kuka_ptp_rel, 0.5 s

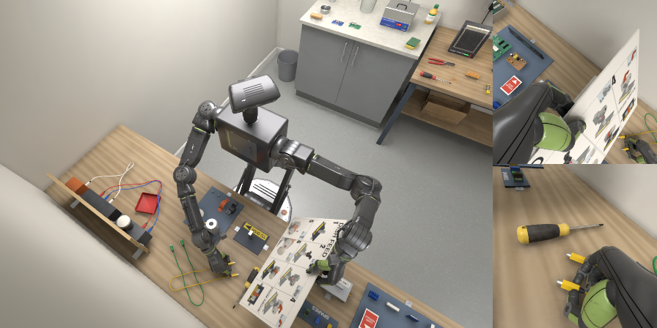R joints 66 -5 -96 46 103 -33 -2, 502 186 -4, -32 29 -90, 69 73 -1, 1, tips 18 35 105, 19 57 107, 7 43 68, -10 40 60, -21 40 55. L joints 4 95 27 87 -80 93 -104, 414 503 404, 22 -66 -72, -49 -71 50, 0, tips 22 -46 121, 23 -59 124, 6 -52 122, -10 -43 56, -22 -42 51. Torso joints 440. Base. Camera 650 471 1364, -41 -34 -85, -57 82 -5

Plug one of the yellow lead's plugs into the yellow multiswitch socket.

R: PTP_REL {A1 5.27, A2 6.36, A3 1.77, A4 13.55, A5 -7.09, A6 -0.27, A7 11.32}
R: GRIP(0.0)
R: SET_thumb({thumb_x 0.2, thumb_y 3.8, thumb_z -2.7})
R: SET_index({index_x 1.0, index_y -2.6, index_z -2.0})
R: SET_middle({middle_x 0.1, middle_y 1.1, middle_z -0.9})
R: SET_ring({ring_x 0.1, ring_y 1.0, ring_z -0.3})
R: SET_little({little_x -0.6, little_y -0.3, little_z -1.4})
L: PTP_REL {A1 0.22, A2 -0.16, A3 0.05, A4 0.18, A5 -0.16, A6 0.21, A7 0.12}
